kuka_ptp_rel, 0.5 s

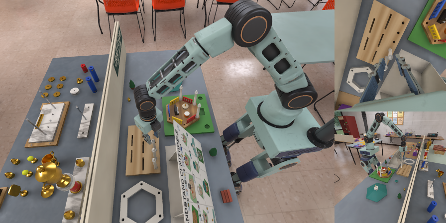R joints 11 41 13 92 -12 49 61, 569 -14 931, 0 0 -100, -80 -60 0, 35. Torso joints 391. Base. Camera 539 366 1659, -6 -57 -82, -99 14 -2

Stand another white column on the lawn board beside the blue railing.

PTP_REL {A1 -0.76, A2 3.37, A3 -1.05, A4 0.53, A5 -0.61, A6 -3.95, A7 0.49}
